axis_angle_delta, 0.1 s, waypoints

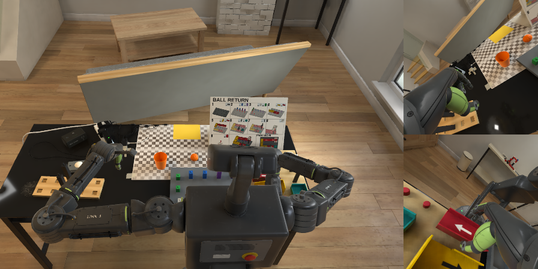R 320 -272 47, -1 -1 -100, -100 0 1, 60, tips 15 9 124, 24 84 125, 6 84 125, -10 40 66, -21 39 60. L 403 423 226, 1 0 -100, -100 0 -1, 19, tips 15 -23 124, 15 -70 125, 7 -43 74, -10 -40 66, -22 -39 59. Base. Camera -424 151 1247, 70 -6 -71, -4 -100 5

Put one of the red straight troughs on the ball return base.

right position: 0.0 0.0 -0.4; rotation: 0.05 -0.19 0.98 0.5; gripper: 5.1; thumb: 0.0 0.4 0.0; index: 0.0 -0.4 0.0; middle: 0.0 -0.4 0.0; ring: 0.0 -0.1 0.0; little: 0.0 0.0 0.0
left position: 0.0 0.0 0.0; gripper: 1.8; thumb: 0.0 0.0 -0.1; index: 0.0 0.0 0.1; middle: 0.0 0.0 0.0; ring: 0.0 0.0 0.0; little: 0.0 0.0 0.0
base: 0.0 0.0 0.0
